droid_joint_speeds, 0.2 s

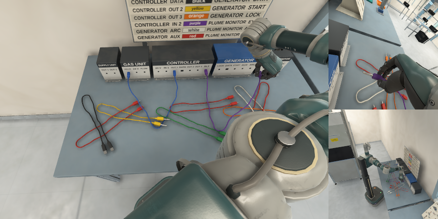R joints 81 104 -102 95 -118 98 -32, 211 -659 937, 2 -12 -99, -88 -48 4, 7, tips 14 33 124, 25 55 126, 6 55 125, -10 42 56, -22 42 51. Torso joints 735. Base. Head -37 60. Camera 104 -47 1440, 39 -30 -87, -61 -79 0

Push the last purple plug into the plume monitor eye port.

[-0.08, 0.41, -0.07, -0.29, -0.47, -0.89, -1.15, 1.00, 0.000, 0.000, 0.000, 0.000, 0.000, 0.000, 0.000, 0.000, 0.000, 0.000, 0.000, 0.000, 0.000, 0.000, 0.000, -0.006, 0.000, 0.000, 0.00, 0.00, 0.00]
